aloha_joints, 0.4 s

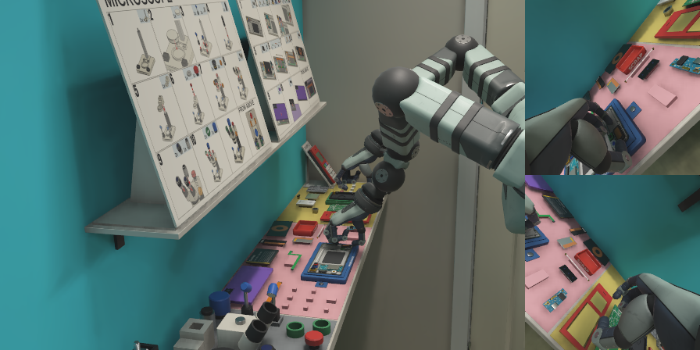R joints 137 51 41 128 51 19 -23, 471 -239 86, 0 1 -100, 100 1 0, 20, tips 14 16 91, 14 62 91, 5 36 62, -9 34 56. L joints 119 -13 55 103 61 15 27, 461 -47 16, 0 0 -100, -100 -5 0, 17, tips 14 -19 91, 14 -60 91, 6 -37 61, -8 -34 54. Torso joints 670. Base. Camera 210 1266 591, 31 -91 -28, -95 -31 -5
[2.071, -0.227, 0.956, 1.805, 1.061, 0.256, 0.476, 0.21, 0.014, -0.019, 0.091, 0.014, -0.060, 0.091, 0.006, -0.037, 0.061, -0.008, -0.034, 0.054, 2.385, 0.888, 0.713, 2.233, 0.891, 0.324, -0.398, 0.25, 0.014, 0.016, 0.091, 0.014, 0.062, 0.091, 0.005, 0.036, 0.062, -0.009, 0.034, 0.056, 0.670, 0.000, 0.000, 0.000]

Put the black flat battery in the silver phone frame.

[2.127, -0.185, 0.964, 1.826, 1.031, 0.244, 0.380, 0.22, 0.014, -0.018, 0.091, 0.014, -0.060, 0.091, 0.006, -0.037, 0.062, -0.008, -0.034, 0.055, 2.384, 0.887, 0.713, 2.232, 0.891, 0.324, -0.398, 0.25, 0.013, 0.016, 0.090, 0.013, 0.062, 0.091, 0.005, 0.036, 0.062, -0.009, 0.034, 0.056, 0.670, 0.000, 0.000, 0.000]
